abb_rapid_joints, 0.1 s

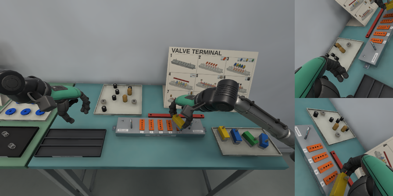R joints 63 26 -56 117 43 -91 41, 460 16 112, -2 -1 -100, 87 48 -2, 51, tips 16 15 125, 24 80 125, 6 80 125, -10 43 56, -22 42 51. L joints 128 99 -110 116 99 -66 -13, 431 376 161, -1 0 -100, -86 51 1, 36, tips 15 -22 124, 24 -72 125, 6 -72 125, -10 -40 66, -21 -39 59. Torso joints 243. Base. Camera 121 160 535, 73 -3 -68, -1 -100 4
T_ROB_R: MoveAbsJ [63.0,26.2,-56.3,116.7,42.6,-90.6,40.7], vmax, fine, tool0;
T_ROB_R: g_MoveTo 50.6;
T_ROB_R: Set_thumb [15.5,14.7,124.5];
T_ROB_R: Set_index [23.5,80.2,125.1];
T_ROB_R: Set_middle [6.2,80.3,125.2];
T_ROB_R: Set_ring [-10.3,43.2,55.5];
T_ROB_R: Set_little [-21.8,41.6,50.7];
T_ROB_L: MoveAbsJ [127.9,99.1,-110.1,116.4,98.7,-65.6,-13.3], vmax, fine, tool0;
T_ROB_L: g_MoveTo 35.9;
T_ROB_L: Set_thumb [15.1,-21.6,124.2];
T_ROB_L: Set_index [23.5,-72.5,125.3];
T_ROB_L: Set_middle [6.5,-72.5,125.0];
T_ROB_L: Set_ring [-9.9,-40.2,65.6];
T_ROB_L: Set_little [-21.4,-38.7,59.2];
Set_torso [243.2];
Set_base [0.0,0.0,0.0];

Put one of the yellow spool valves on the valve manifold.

T_ROB_R: MoveAbsJ [66.6,11.0,-62.5,104.2,29.9,-97.9,56.7], vmax, fine, tool0;
T_ROB_R: g_MoveTo 35.6;
T_ROB_R: Set_thumb [17.0,36.8,120.5];
T_ROB_R: Set_index [22.6,69.4,123.6];
T_ROB_R: Set_middle [5.9,68.3,122.5];
T_ROB_R: Set_ring [-10.6,43.7,55.3];
T_ROB_R: Set_little [-21.4,41.5,50.7];
T_ROB_L: MoveAbsJ [127.9,99.2,-110.1,116.4,98.8,-65.6,-13.3], vmax, fine, tool0;
T_ROB_L: g_MoveTo 36.2;
T_ROB_L: Set_thumb [15.4,-21.1,124.0];
T_ROB_L: Set_middle [6.5,-72.7,124.9];
T_ROB_L: Set_ring [-9.9,-40.0,66.3];
T_ROB_L: Set_little [-21.2,-38.8,59.9];
